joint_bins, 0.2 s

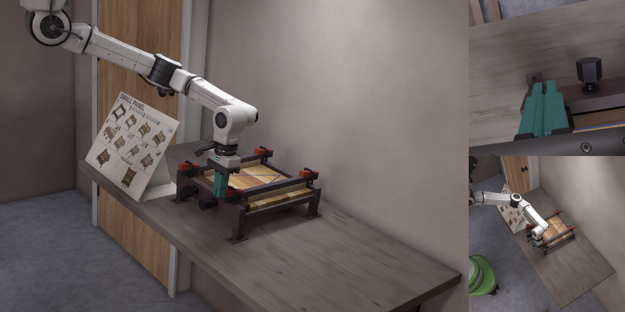R joints 10 68 92 70 -73 -81 -80, 664 -420 154, -6 0 -100, 2 100 0, 4. Torso joints 600. Base. Camera -301 -1605 842, 61 71 -35, 78 -62 8

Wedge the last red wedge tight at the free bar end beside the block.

127 128 128 132 129 127 124 18 128 128 128 128
